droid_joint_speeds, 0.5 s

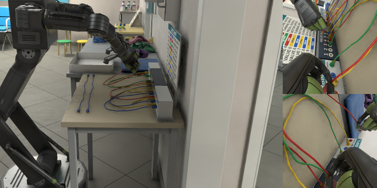R joints 88 10 -118 85 46 -33 2, 553 51 79, 61 -20 -77, 3 97 -22, 0, tips 18 36 107, 19 54 108, 7 45 63, -10 43 56, -22 42 52. L joints 81 62 -115 88 -1 15 34, 556 283 80, 62 -4 -79, -17 97 -18, 0, tips 18 -36 107, 19 -54 108, 6 -45 63, -10 -43 57, -22 -42 52. Torso joints 464. Base. Camera 465 -1667 597, 6 94 -34, 100 -6 3

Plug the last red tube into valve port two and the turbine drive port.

[-0.02, -0.34, 0.08, -0.59, 0.75, 0.05, -0.64, 1.00, 0.000, 0.000, 0.000, 0.000, 0.000, 0.000, 0.000, 0.000, 0.000, 0.000, 0.000, 0.000, 0.000, 0.000, 0.000, 0.12, -0.29, -0.16, -0.60, 0.06, 0.71, 0.04, 1.00, -0.001, 0.002, 0.001, -0.001, -0.002, 0.001, 0.000, 0.000, 0.003, 0.000, 0.000, 0.000, 0.000, 0.000, 0.000, -0.001, 0.000, 0.000, 0.000]
